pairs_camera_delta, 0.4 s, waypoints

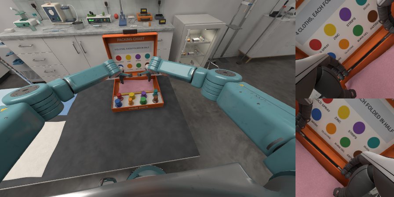R 6 -153 707, -2 50 86, -13 -86 50, 36, tips 15 21 125, 21 72 125, 4 72 125. L -176 -133 691, -2 50 86, 13 86 -50, 37, tips 15 -21 124, 21 -73 125, 4 -73 125. Base. Head -8 52. Camera 523, 0 -62 -79

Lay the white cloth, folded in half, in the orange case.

R: position x=+9 y=+6 z=-74 rotation rx=-6.2 ry=+0.4 rz=-0.8 thumb thumb_x=+0 thumb_y=-1 thumb_z=+0 index index_x=+0 index_y=+0 index_z=+0 middle middle_x=+0 middle_y=+0 middle_z=+0 | L: position x=+5 y=+7 z=-75 rotation rx=-6.1 ry=+0.8 rz=-1.1 grip=-1 thumb thumb_x=+0 thumb_y=+1 thumb_z=+0 index index_x=+0 index_y=+0 index_z=+0 middle middle_x=+0 middle_y=+0 middle_z=+0
